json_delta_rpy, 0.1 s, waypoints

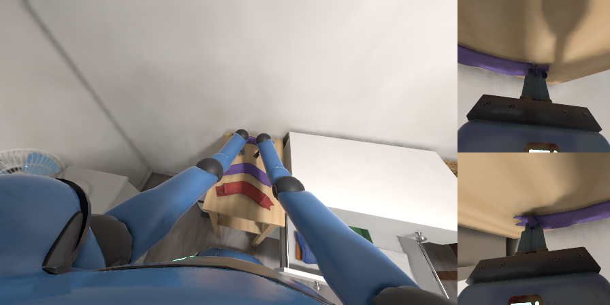R 787 -92 317, 61 -18 -77, 28 96 0, 4. L 799 91 317, 62 14 -77, -21 98 0, 3. Base. Head 11 52. Camera 101 15 1054, 61 12 -78, 20 -98 0

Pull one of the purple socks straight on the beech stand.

{"right": {"position": {"x": -0.3, "y": 1.0, "z": -2.4}, "rotation": {"roll": 0.3, "pitch": 0.2, "yaw": 0.1}, "grip": 0.07}, "left": {"position": {"x": -0.9, "y": 0.8, "z": -2.9}, "rotation": {"roll": 0.0, "pitch": 0.7, "yaw": -0.1}, "grip": 0.00}, "base": {"forward": 0.6, "left": 0.6, "turn_left": 0.0}, "head": {"pan": 0.5, "tilt": 0.0}}
